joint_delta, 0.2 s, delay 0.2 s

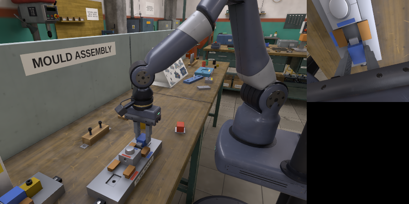R joints -36 34 95 0 51 -54, 402 246 61, 0 -1 -100, 100 0 0, 29. Torso joints 525. Base. Camera 147 692 423, 40 -82 -41, -90 -44 1

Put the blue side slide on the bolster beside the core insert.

R473521467502512525471 B500500500
